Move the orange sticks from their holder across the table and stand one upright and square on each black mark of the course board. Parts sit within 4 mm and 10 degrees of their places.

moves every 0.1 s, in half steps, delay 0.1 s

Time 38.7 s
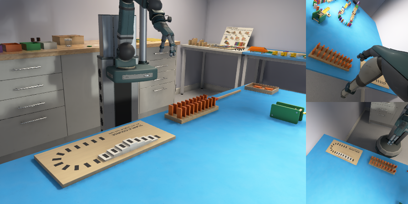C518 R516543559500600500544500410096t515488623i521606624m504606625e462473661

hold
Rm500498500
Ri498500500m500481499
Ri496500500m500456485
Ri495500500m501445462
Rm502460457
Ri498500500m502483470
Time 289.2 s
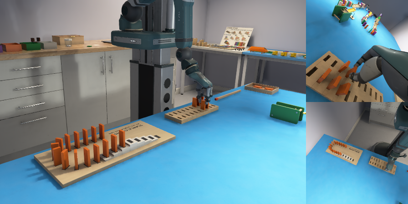C518 R560594538503600500569498428008t515530624i516564625m507544570e524456568

R498448501
R498436501
R500428500
R500430500
R505446497t501505499i500497499m500500499
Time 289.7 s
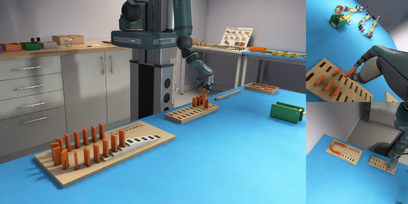C518 R560578538503600500569498428008t515530624i516564625m507544570e517442574

R511464491
R518482483
R520494479
R512500488
hold
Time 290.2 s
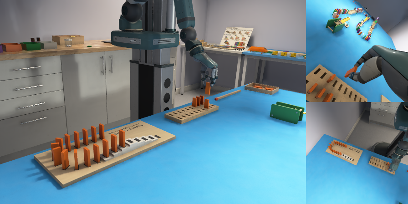C518 R564574534503600500569498428008t516531624i515564625m507544569e516440576

hold
R500500500
hold
B504500500
B512500500
B521500500
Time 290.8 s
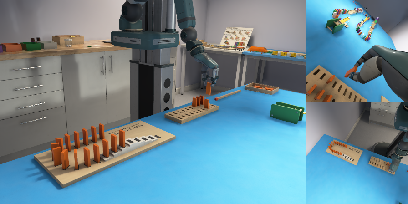C518 R563574534503600500569498428008t516531624i515564625m507544569e515440574

B530500500
B539500500
B546500500
B552500499
B558500499
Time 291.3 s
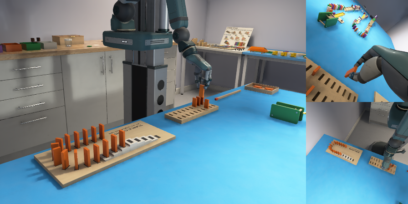C518 R548574517503600500569498428008t516531624i515564625m507544569e501440559

B564500500
B568500500
B570500500
B572500499
B573500499
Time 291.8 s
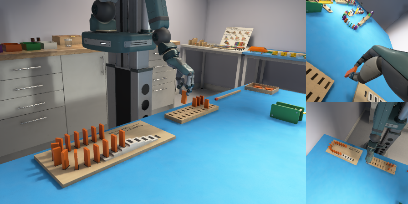C518 R524574490503600500569498428008t516531624i515564625m507544569e477440532

B572500499
B570500500
B567500500
B564500500
B559500500
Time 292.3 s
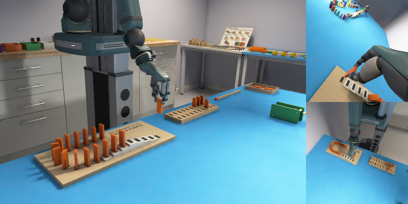C518 R502574466503600500569498427008t516531624i515564625m507544569e452440505

B552500500
B545500499
B538500499
B530500500
B522500500
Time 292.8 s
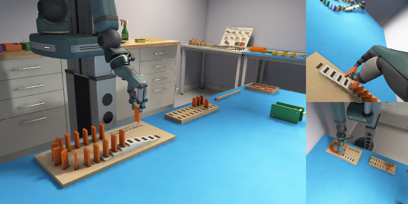C518 R485574447503600500569498427008t516531624i515564625m507544569e437440488

Rt499504499 B512500500
hold
hold
R498516501496500498500 B500500500
R495536496495500496500
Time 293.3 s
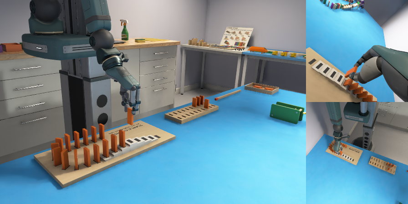C518 R483574444503600500569498427008t515531624i515564625m507544569e436441485

R495554496
R499558498
R500548500
R498534501
R498520501
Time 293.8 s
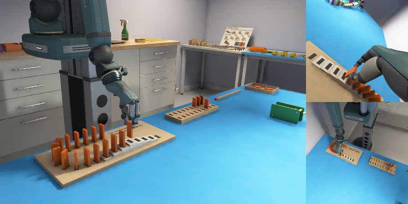C518 R482587443504600498569496427008t515531624i515564625m507544569e441451479

R500510500
R500504500
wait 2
Rt500502500i500498500
Rt500501500i500499500
Rt500498500i500502500
Rt500496500i500504500
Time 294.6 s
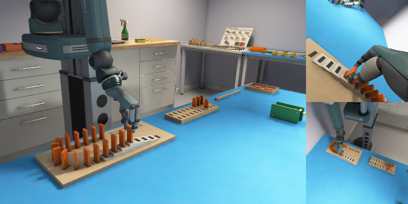C518 R482589443504600498569495427010t514530625i515565626m507544569e441452479

Rt500496500i500504500
Rt500496500i500502500m500500501
Ri500501500m500500502
Rt501498500
Rm500500502
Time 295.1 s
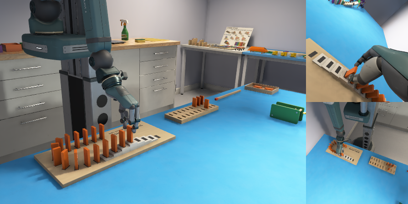C518 R482589443504600498569495427017t515525625i515569626m507544571e441452479

Rm499500502
R500492500m499500502
R500478500m500500502
R500470504m500500502
R501468509m500500502
R501476518503500501500
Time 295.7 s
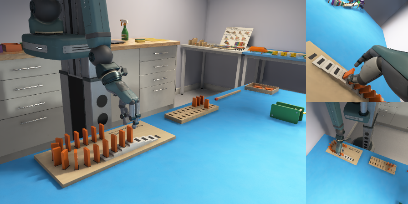C518 R482583444505600498569495427017t515525625i515569626m506543574e439448481

R503490528504500500500
R503498533504500500500
R504500530504500500500
R503500521504500500500
R502500511
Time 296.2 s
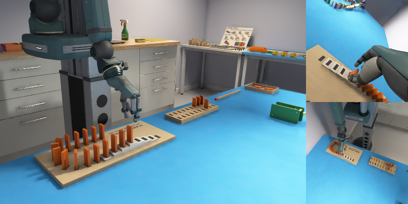C518 R483582451505600502569498427017t515525625i515569626m506543574e440445484

hold
hold
hold
B496500500
B488500500
B479500500
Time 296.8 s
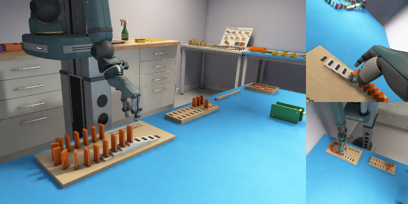C518 R484582453505600503569498427017t515525625i515569626m506543574e442445486

B470500500
B462500500
B455500500
B448500500
B442500500
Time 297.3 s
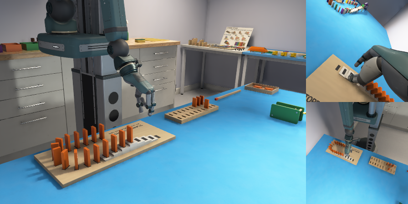C518 R498582468505600503569498427017t515525625i515569626m506543574e456445502

B437500499
B433500499
B429500499
B428500500
B428500500
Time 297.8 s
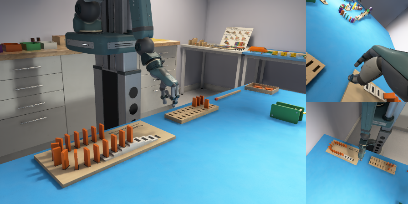C518 R524582498505600502569498427017t515525625i515569626m506543574e479445528

B428500500
B429500500
B432500500
B436500500
B440500499
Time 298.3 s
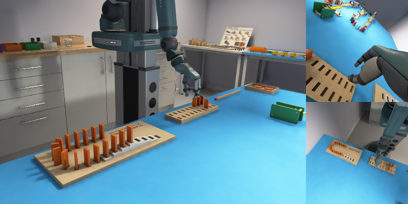C518 R546582522505600502569498427017t515525625i515569626m506543574e504445555

B446500499
B453500500
B460500500
B468500500
B476500500
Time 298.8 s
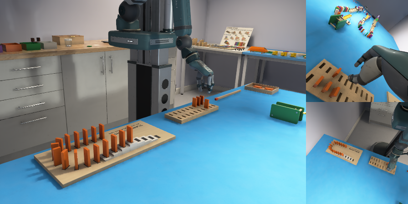C518 R562582539505600502568498427017t515525625i515569626m506543574e520445572

B485500500
hold
hold
hold
R501518502 B500500500
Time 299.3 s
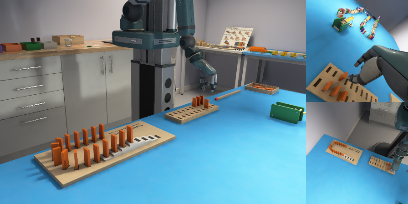C518 R565582542505600502568498427017t515525625i515569626m506543574e522445575

R503536505
R502546503
R501546502
R499540503
R498530501
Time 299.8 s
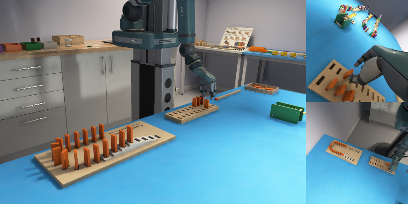C518 R565594543505600503569498427017t515525625i515569626m506543574e527454571

R498520501
R500512500
hold
hold
Rt500506500i500494500
hold
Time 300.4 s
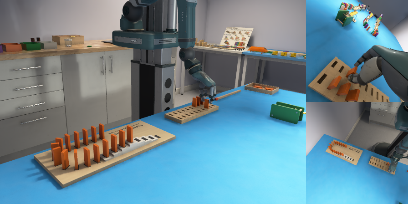C518 R565596543505600503569498427017t515525625i515569626m506543574e528457570

Rt500506500i500494500
Rt500505500i500494500
Rt500502499i500496499
Rt500503498i500495498m500500498
Rt500504498i501496498m500500497
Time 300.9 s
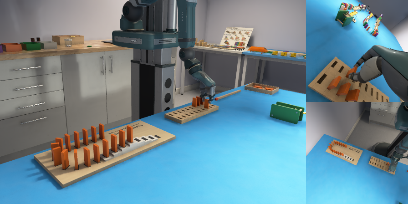C518 R565596543505600503569498427009t515529625i515563626m506543574e528457570

Rm500500497
Rm500500497
hold
Rm500500497
R500498500
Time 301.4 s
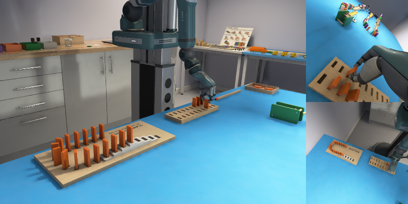C518 R565596543505600503569498427009t515529624i516563625m506544569e528457570

R500486500
R500468500
R498446501
R498430501
R500422500
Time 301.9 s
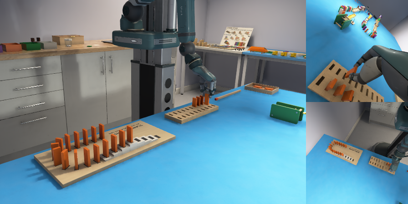C518 R565585542505600502569498427009t515530624i516563625m506544568e524448574

R500424500
R506442494
R513462487
R522482482
R524494478
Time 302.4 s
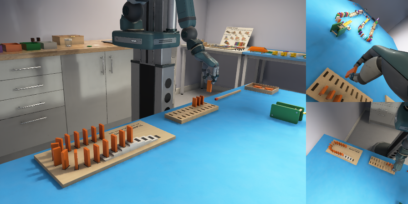C518 R568572540505600503569498427009t515530624i516563625m506544568e518438579

R517500485
hold
hold
hold
B502500500
B507500500
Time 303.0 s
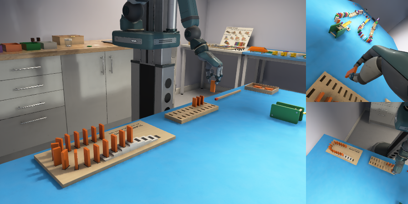C518 R570572538505600503569498427009t515530624i516563625m506544568e519439579

B516500500
B526500499
B535500499
Rt501504499 B542500499
B549500499
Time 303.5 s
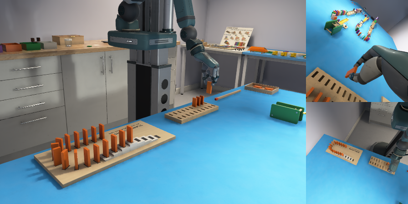C518 R560572527505600503568498427009t515530624i516563625m506544568e509439568

B555500499
B561500499
B566500499
B569500498
B571500498
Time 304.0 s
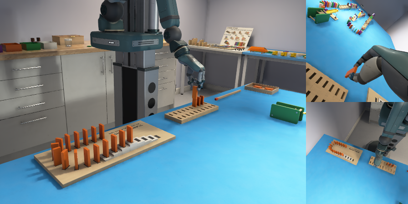C518 R537572503505600503568498427009t515530624i516563625m506544568e487439544

B572500498
B572500498
B571500498
B569500499
B565500499
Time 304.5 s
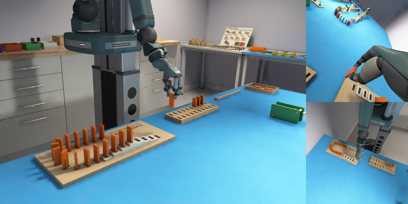C518 R511572475505600503568498426009t515530624i516563625m506544568e461439516

B560500499
B555500499
B549500499
B541500499
B533500499
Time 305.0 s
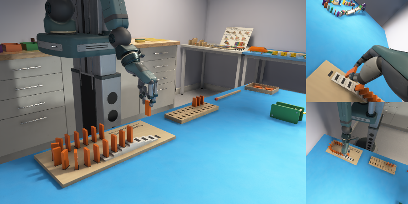C518 R492572454505600503567498426009t515530624i516563625m506544568e442439496

B525500499
B516500499
B507500500
hold
hold
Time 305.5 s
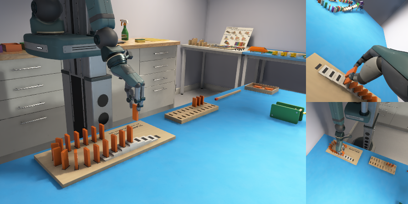C518 R486572448505600503567498426009t515530624i516563625m506544568e436439490

hold
hold
R505516501497498499500
R510538501497496499500
R509564499498496501500
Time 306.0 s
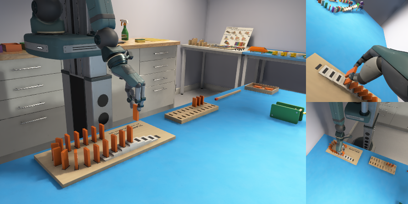C518 R488576449505600501568497427009t515530624i516563625m506544568e439442489

R504578500
R500566500
R498540501
R498520501
R498510501
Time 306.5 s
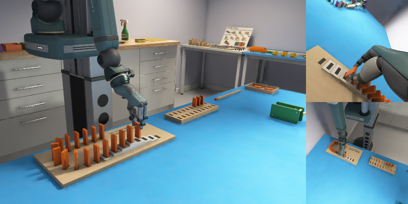C518 R488589449505600501569498428009t515530624i516563625m506544568e445453483

hold
R500502500
R500500500
hold
hold
hold
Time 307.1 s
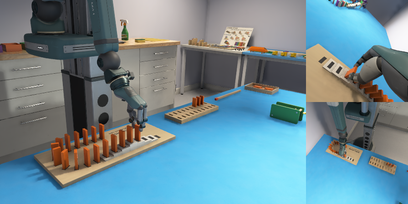C518 R488590449505600501569497428009t515529624i515563626m506544568e445454483

Rt500502500i500498500
Rt500501500i500499500
Rt500498500i500502500
Rt500496500i500504500
hold
Ri500503500m500500501
Ri500502500m500500502
Rt500499500m500501503
R500492500m500500502
